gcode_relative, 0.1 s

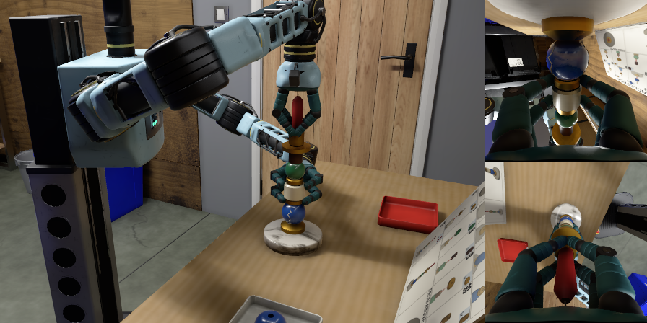R 438 -179 257, 0 0 -100, -98 20 0, 0, tips 20 -5 128, 19 8 130, -19 4 128, -19 -6 129. L 438 -174 115, -21 -98 0, 98 -21 0, 30, tips 19 24 130, 19 -22 130, -19 -26 131, -19 28 131. Base. Camera 339 -1013 495, -1 94 -35, 100 1 -1

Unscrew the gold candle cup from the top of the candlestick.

T1 G91 G1 X0.0 Y0.0 Z0.0 A0.1 B-0.1 C11.8 S0.0
T1 M100 (thumb) 0.8 -1.1 0.3
T1 M100 (middle) 0.0 1.2 1.1
T2 G91 G1 X0.0 Y0.0 Z0.0 A0.0 B0.0 C0.0 S15.5
